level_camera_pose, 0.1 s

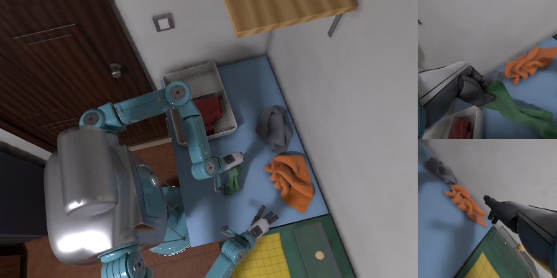R 150 1140 65, 31 93 21, 77 -38 51, 0, tips 64 96 80, 23 81 105, 5 85 111. L 44 1026 293, 16 98 11, -82 19 -54, 1, tips 14 -33 125, 22 -48 125, 6 -50 126. Base. Camera 2044, -7 93 37, 100 7 0
R538785266531593521577462551000t500500500i500500500m500500500 L511757323516598511418519446001t500500500i500500500m500500500 B500500500

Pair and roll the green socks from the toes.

L513748324517598513420521444000t504470488i496518491m499510494
